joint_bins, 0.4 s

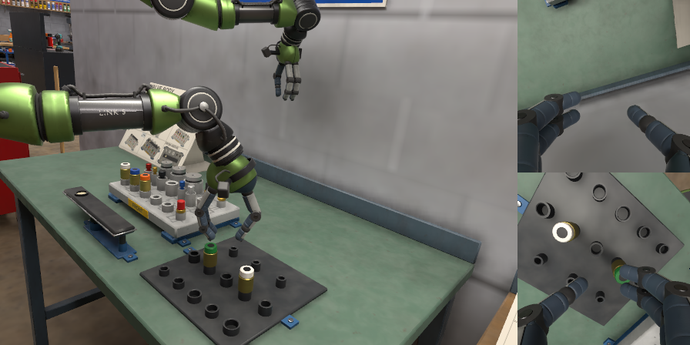R joints -11 -1 94 -18 -59 -150, 513 -165 101, -3 1 -100, -97 25 3, 36, tips 0 -27 145, 12 26 146, -12 26 146. L joints 1 55 42 -40 -101 -88, 744 301 312, 0 0 -100, -17 99 0, 53, tips 0 36 146, 12 -34 147, -12 -34 147. Torso joints 837. Base. Camera 400 -798 440, 24 92 -32, 97 -23 9

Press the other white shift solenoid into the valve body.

155 141 105 144 143 103 73 128 128 128 128 128 128 128 128 128 128 127 129 128 128 128 108 128 128 128 128 128 128 128 128 128 128 128 128 128
